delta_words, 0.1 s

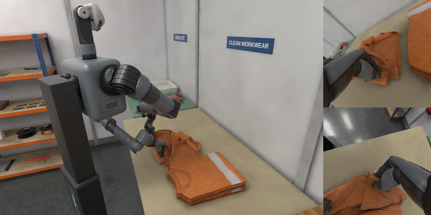R -100 697 1194, 38 85 -36, -61 53 60, 3, tips 16 32 125, 24 51 125, 6 52 126, -13 49 122. L -44 736 1020, 5 100 5, -59 7 -80, 0, tips 16 -39 125, 24 -50 125, 6 -51 125, -13 -51 121. Base. Camera 791, -2 38 92, 100 6 0

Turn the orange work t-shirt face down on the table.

R right 3 up 6 away 1 tipaway 1 close 3t503524492i499488495m500492496r500498499 L up 4t501498499i500499500m500500500r500500500 B500500500
